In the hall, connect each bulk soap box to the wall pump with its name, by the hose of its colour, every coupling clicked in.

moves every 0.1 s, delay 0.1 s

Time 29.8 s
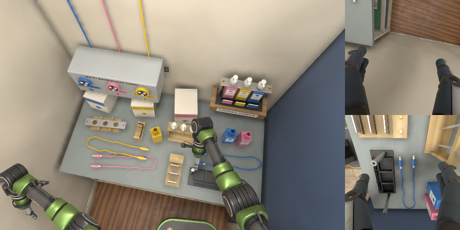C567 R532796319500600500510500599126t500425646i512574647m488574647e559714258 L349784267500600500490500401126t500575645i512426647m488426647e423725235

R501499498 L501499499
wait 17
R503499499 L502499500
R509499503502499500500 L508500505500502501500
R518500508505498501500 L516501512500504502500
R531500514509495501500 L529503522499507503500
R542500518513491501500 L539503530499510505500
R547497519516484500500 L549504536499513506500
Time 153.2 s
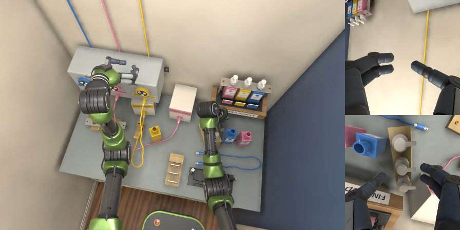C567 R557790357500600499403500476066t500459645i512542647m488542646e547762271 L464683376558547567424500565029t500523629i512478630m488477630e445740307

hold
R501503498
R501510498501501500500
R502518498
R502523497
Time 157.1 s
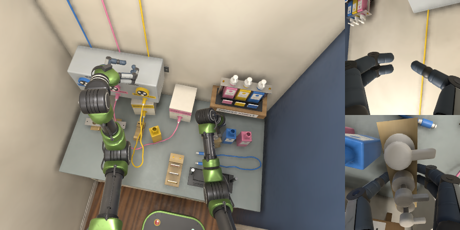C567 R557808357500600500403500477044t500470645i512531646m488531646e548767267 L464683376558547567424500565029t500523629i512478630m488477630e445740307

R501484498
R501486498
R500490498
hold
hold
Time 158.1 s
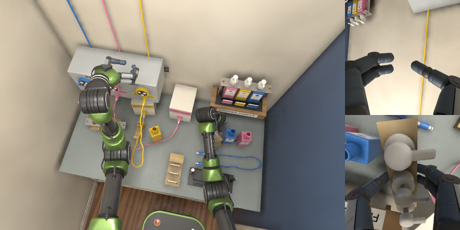C567 R556802356500600500404499471044t500470645i512531646m488531646e547767267 L464683376558547567424500565029t500523629i512478630m488477630e445740307

R483502495500479500500
R483502494501479500500
R485502493501479500500
R486500493500479500500
R488499493500478500500
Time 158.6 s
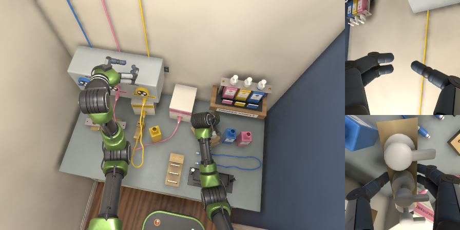C567 R549803355500600500416500445044t500470645i512531646m488531646e545771263 L464683376558547567424500565029t500523629i512478630m488477630e445740307

R489498493500478500500
R489497492500478500500
R490497492500478501500
R490497493500478501500
R490498494501479501500
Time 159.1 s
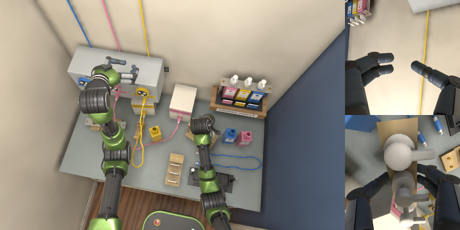C567 R543803352500600500440500420044t500470645i512531646m488531646e545776258 L464683376558547567424500565029t500523629i512478630m488477630e445740307

R488499494501479500500
R487501495501479500500
R484503496501478500500
R482506497500479501500
R478508499500480501500
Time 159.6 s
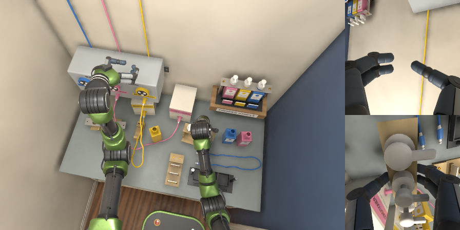C567 R537804350500600500472500404044t500470645i512531646m488531646e545779253 L464683376558547567424500565029t500523629i512478630m488477630e445740307

R477509500500482501500
R478507501500486500500
R482504501500492500500
R486501501
R487499501501499501500
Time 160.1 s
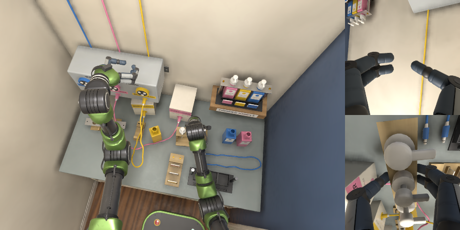C567 R528807351500600500490500400044t500470645i512531646m488531646e543779253 L464683376558547567424500565029t500523629i512478630m488477630e445740307

R488498501
R489498501
R490498501500500500500
R491498501
R494499500
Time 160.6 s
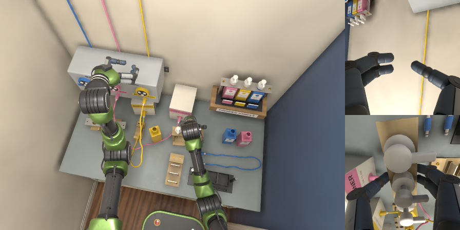C567 R523807352500600500491500400044t500470645i512531646m488531646e540778254 L464683376558547567424500565029t500523629i512478630m488477630e445740307

R498500499
R500501499
hold
hold
hold
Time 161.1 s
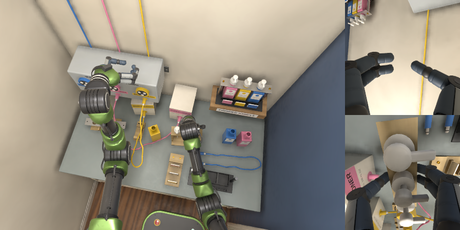C567 R522808352500600500491500400044t500470645i512531646m488531646e540777254 L464683376558547567424500565029t500523629i512478630m488477630e445740307

hold
hold
R501500498t500513497i500489498m500489498
Rt500501500i500499500m500499500
Rt500499500i500501500m500501500
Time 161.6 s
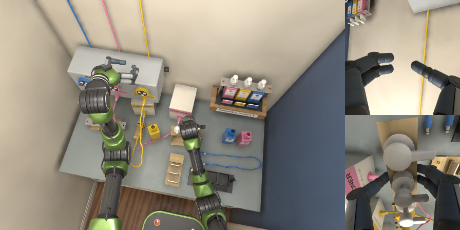C567 R522808352499600500491500400046t500469645i512532647m488532646e540778254 L464683376558547567424500565029t500523629i512478630m488477630e445740307

R500499499t500498500i500503500m500503500
Rt500497500i500504500m500504500
Rt500493500i500507500m500507500
Rt500487500i500511500m500511500
hold
hold
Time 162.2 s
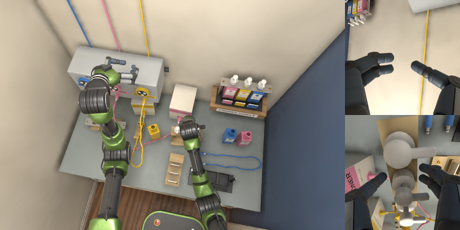C567 R522808353499600500491500400065t500459645i512541647m488541647e540778254 L464683376558547567424500565029t500523629i512478630m488477630e445740307

hold
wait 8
R501496499
R501492499
R501487499
R501484498
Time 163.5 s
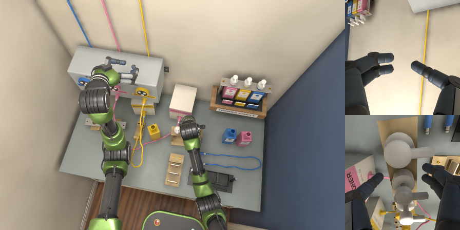C567 R522807352499600500491500400073t500454645i512545647m488545646e540777254 L464683376558547567424500565029t500523629i512478630m488477630e445740307

R501481498
R501478499
R500474499
R500473499
R500474499
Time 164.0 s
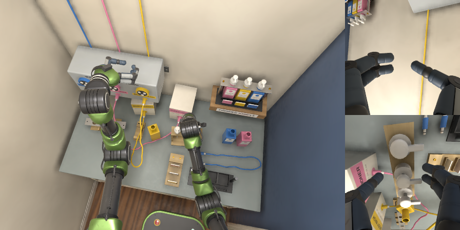C567 R522799352499600501491500400073t500454645i512545647m488545646e539776256 L464683376558547567424500565029t500523629i512478630m488477630e445740307

R501476499
R501482499
R501489498
hold
R501498499
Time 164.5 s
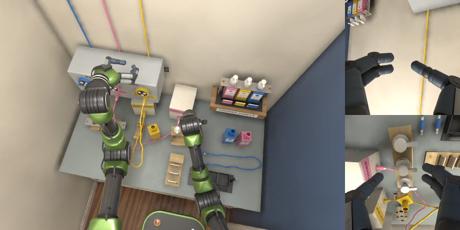C567 R522790352499600500491500400074t500454645i512545647m488545646e539773259 L464683376558547567424500565029t500523629i512478630m488477630e445740307

hold
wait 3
Rt500496502i500504501m500504501
Rt500487503i500513502m500513502
Rt500478501i500522501m500522501
Rt500477499i500524499m500524499
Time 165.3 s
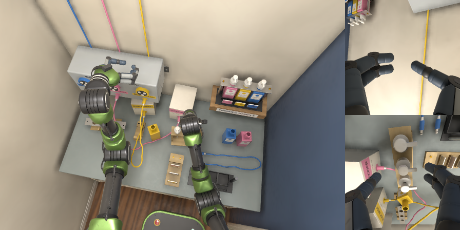C567 R522790353499600500491500400098t500442648i512557649m488557648e539773259 L464683376558547567424500565029t500523629i512478630m488477630e445740307

Rt500483498i500517498m500517498
hold
hold
hold
R509497496501501501500t500503500i500497500m500497500
R518494493502502502500t500512500i500488500m500488500
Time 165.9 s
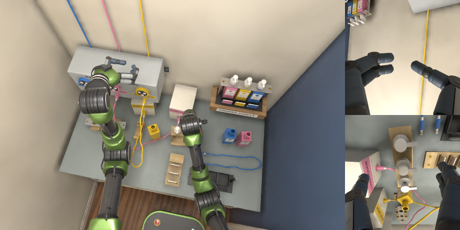C567 R522790353499600500491500400126t500425646i512573647m488573647e539773259 L464683376558547567424500565029t500523629i512478630m488477630e445740307

R533492488504505504500m500488500
R544493483504506505500t500511499i500489499m500489499
R552503478502508506500t500511499i500490499m500489499
R553515476500508507500t500511500i500489500m500489500
R545532476498507508500t500512500i500488500m500487500
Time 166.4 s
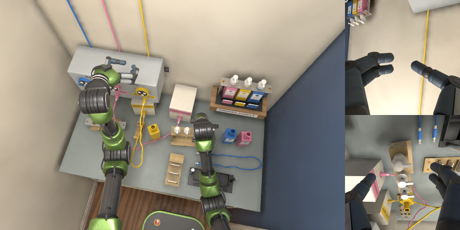C567 R538789346493600505482504402096t500442645i512556646m488556646e548780252 L464683376558547567424500565029t500523629i512478630m488477630e445740307

R535545477497506508500t500513497i500487497m500487496
R522554477496505508500t500512494i500488493m500488492
R511558476497503508500t500513487i500487486m500487485
R500558474498501509500t500513487i500488487m500488488
R492556473499499510500t500512490i500489491m500489492
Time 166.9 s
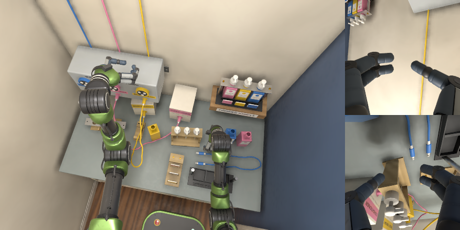C567 R549807337482598502475498403060t500460639i512538640m488537638e554788240 L464683376558547567424500565029t500523629i512478630m488477630e445740307

R490549478501496508500t500511495i500489496m500489497
R491541484502494506500t500501499i500501499m500501499
R495532492503495503500t500508496i500493498m500494498
R498525496t500504500i500496500m500497500
R500515499t500509496i500493498m500493498
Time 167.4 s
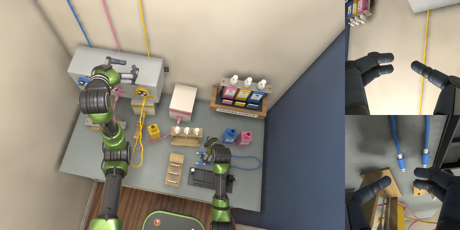C567 R546828329471596502480496402037t500473629i512527630m488527630e555793227 L464683376558547567424500565029t500523629i512478630m488477630e445740307

R500507499t500516492i500487495m500487495
Rt500503499i500497499m500497499
Rt500495504i500503502m500503502
hold
R500500499i500504502
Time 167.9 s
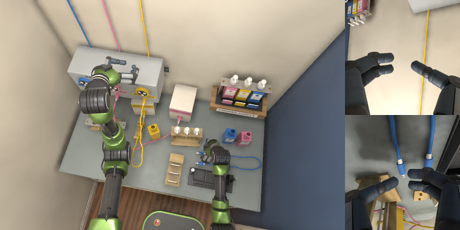C567 R545832329471596502481497402018t500483626i512518628m488518628e555794225 L464683376558547567424500565029t500523629i512478630m488477630e445740307

R499507500
R499514501
R498520501
R499521500
R499520499
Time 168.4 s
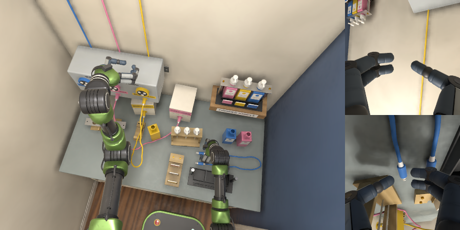C567 R545836330471596502481497402028t500477630i512522630m488522630e555794225 L464683376558547567424500565029t500523629i512478630m488477630e445740307

R500517499
R500511499
hold
hold
hold
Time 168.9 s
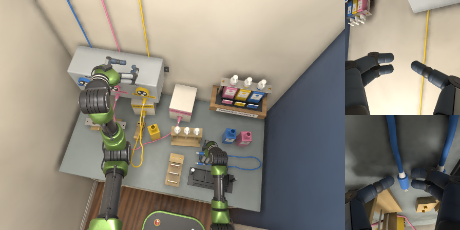C567 R545843330471596502481497402027t500477629i512522630m488522630e555794224 L464683376558547567424500565029t500523629i512478630m488477630e445740307

hold
R500502499t500505500i500496500m500495500
R500504499
R500505498t500505500
R501505498t500504500i500496501m500495500
Rt500504500i500496501m500495500
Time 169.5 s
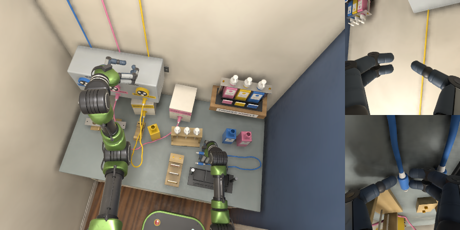C567 R545843330471596503481497402018t500483629i512518629m488517630e555794224 L464683376558547567424500565029t500523629i512478630m488477630e445740307

R501505498t500504500
Rt500499501i500497502m500501500
Ri500497502
Ri500497502
Ri500496502
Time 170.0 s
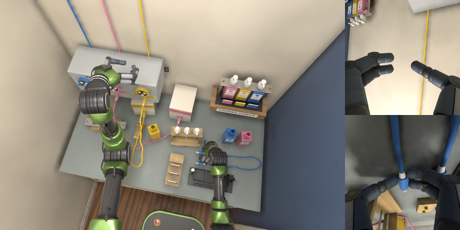C567 R545843330471596503481497402014t500484629i512514629m488517631e555794225 L464683376558547567424500565029t500523629i512478630m488477630e445741307

R500505498t500504498i500498500m500496498
R500504498t500514491i500491496m500488494
R500500498t500522482i500485491m500481489
R501494498t500523481i500483490m500481488
R501488498t500521484i500482490m500481488
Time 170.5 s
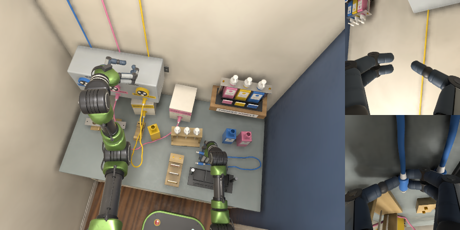C567 R545843330472596502481497402008t500488625i512513628m488515629e555794225 L464683376558547567424500565029t500523629i512478630m488477630e445741307

R500481499t500518488i500483491m500481490
R500477499t500515491i500485492m500484491
R500475499t500512493i500487493m500486492
R500476499t500513493m500485492
R500480499
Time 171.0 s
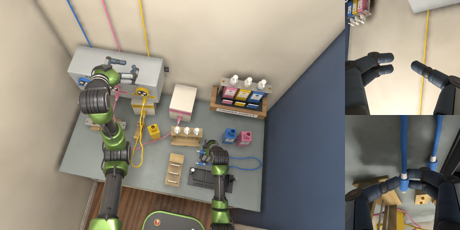C567 R545835330471596503481497402008t500489625i512513629m488515630e555794225 L464683376558547567424500565029t500523629i512478630m488477630e445740307

R500486500
hold
hold
hold
hold
R503490500
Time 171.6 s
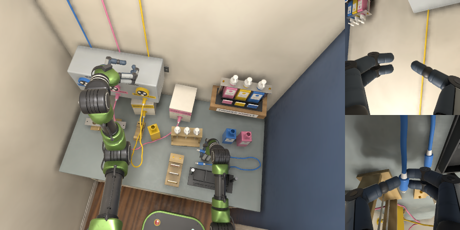C567 R545830330471596502481497402008t500489625i512513630m488515631e555793226 L464683376558547567424500565029t500523629i512478630m488477630e445740307

R506479502501502499500 L501500498
R511462503503504498500 L503505496499500497500
R514451502505505497500 L506511493497499493500
R517441500506507497500 L509520489495498487500
R518436498506508497500 L513528485493498482500
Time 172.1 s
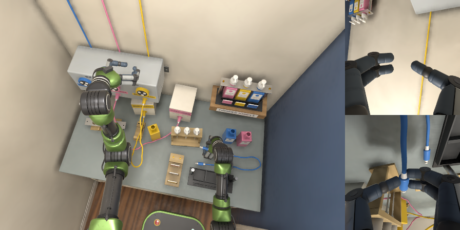C567 R548817331474596508476501403008t500489625i512513630m488515631e555793228 L465686375559545566424505565029t500523629i512478630m488477630e445742306

R518434495506509497500 L517537481491497477500
R518434493506509497500t500516489i500484491m500483490 L519542479489496474500
R517435490506510498500t500518487i500482489m500481488 L520545477488496473500
R516434488507510498500t500520485i500480488m500479487 L520545476487496472500
R514435486508511499500 L521545476486495472500
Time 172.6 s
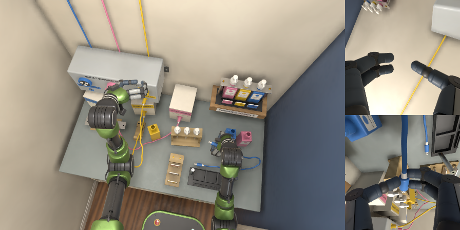C567 R556788329479596520463512408008t500490625i512513630m488515630e556791233 L473703367570532564429542557029t500523629i512478630m488477630e446758297

R512434485509511500500 L521544476485495473500
R510434485509512501500 L521543475485495473500
R507433486510512502500 L521543475485494474500
R503433489512512503500 L522543474484494474500
R499433492513511504500 L522542474484494474500
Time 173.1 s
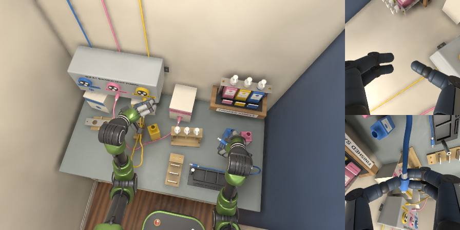C567 R561759323484591537447524418007t500490625i512514630m488515630e557787242 L482722357574516565450578537029t500523629i512478630m488477630e448776280

R496433496514511505500 L522541473483494475500
R493433500514510505500 L521540473482493475500
R489434503514509506500 L521539472482493476500
R486434505514507506500 L521539471481493476500
R484435506514506507500 L520538470481493477500
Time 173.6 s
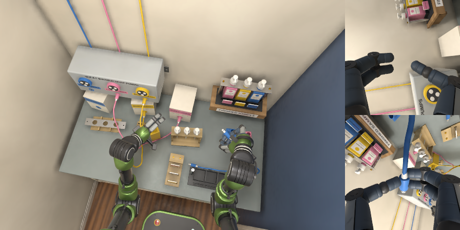C567 R558730324485580559433535434007t500490625i512514630m488515630e555776257 L491740345571506570482598509029t500523629i512478630m488477630e450790258

R483435507515506507500 L520537470480493477500
R482436507514505508500 L519535470480493477500
R481436507514504508500 L519534469480494478500
R480436505514503508500 L518533469479494478500
R480436503514503507500 L517532469479494479500
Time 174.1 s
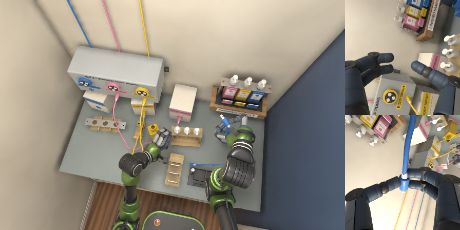C567 R550698328481561577424540449007t500490625i512514630m488515630e547757275 L501758331564506577520595476029t500523629i512478630m488477630e448797231

R480436501513503508500 L516531469478494479500
R480436500513502508500 L515530468477494480500
R480436498512502508500 L514529468477494480500
R481436496512502508500 L514528468476494481500
R481435493512501508500 L513527469476494482500
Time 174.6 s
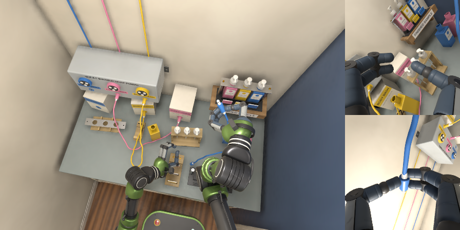C567 R542672329478545587418540459007t500490625i512514630m488515630e538742282 L506770319559513579548574452029t500523629i512478630m488477630e445798216

R481435490512501509500 L513526469476494482500
R483436487512501509500 L512526469476494482500
R485437485512501509500 L512525470475494483500
R486439484511500509500 L511523471476495485500
R488443483510500508500 L511520475478496487500
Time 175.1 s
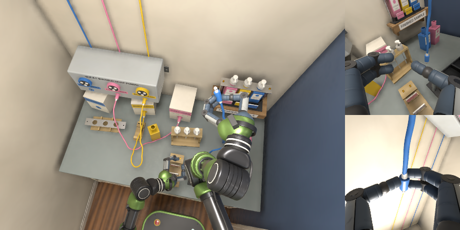C567 R533641324475524594412534468007t500490625i512514630m488515630e525717286 L512783304557530577570532436029t500523629i512478630m488477630e437795200

R492454485508500507500 L509515479483497490500
R495466487506500505500 L507511485487498492500
R498480492 L504506490
L502503495497499498500
R501498498501500501500
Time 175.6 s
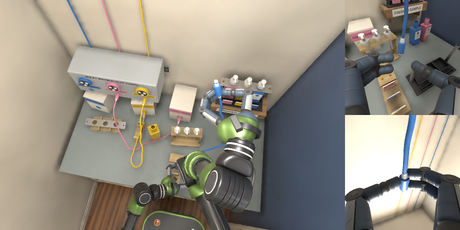C567 R530627320473515595410531470007t500490625i512514630m488515630e520707285 L514788298558537572574512434029t500523629i512478630m488477630e434794196

R501500498 L501499499500500500500
hold
L500499499
hold
hold
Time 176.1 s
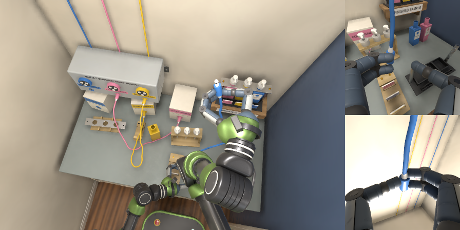C567 R530627320473514595409530470007t500490625i512514630m488515630e520707285 L514788298558537572574512434029t500523629i512478630m488477630e434794195

hold
hold
hold
hold
hold
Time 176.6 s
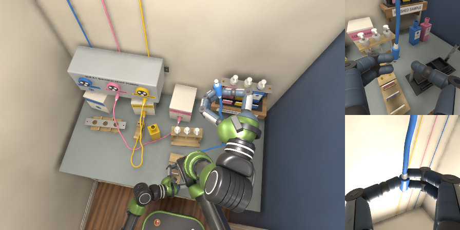C567 R530627320473514595409530470007t500490625i512514630m488515630e520707285 L514788298558537572574512434029t500523629i512478630m488477630e434794195

hold
hold
hold
hold
hold
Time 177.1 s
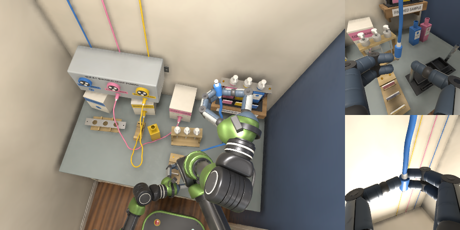C567 R530627320473514595409530470007t500490625i512514630m488515630e520707285 L514788298558537572574512434029t500523629i512478630m488477630e434794195

hold
hold
hold
hold
hold
